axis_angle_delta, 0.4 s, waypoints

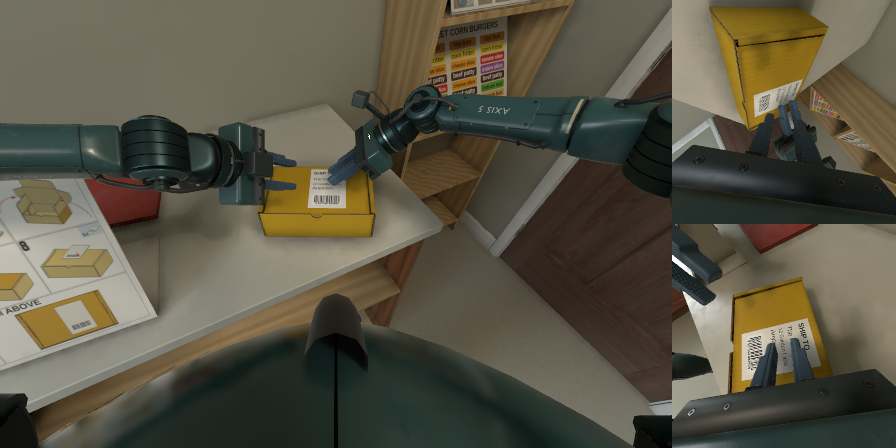R 551 2 98, 1 74 -67, 100 -1 0, 20. L 480 84 157, 56 -55 -62, 74 -1 67, 28. Base. Head 0 50. Camera 107 0 470, 64 0 -77, 0 -100 0

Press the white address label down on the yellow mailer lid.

right position: -3.5 0.8 -1.0; rotation: -0.77 0.58 0.26 0.2
left position: 0.3 6.7 3.1; rotation: 0.26 0.67 0.69 0.3; gripper: 5.0
head: -0.1 -0.1
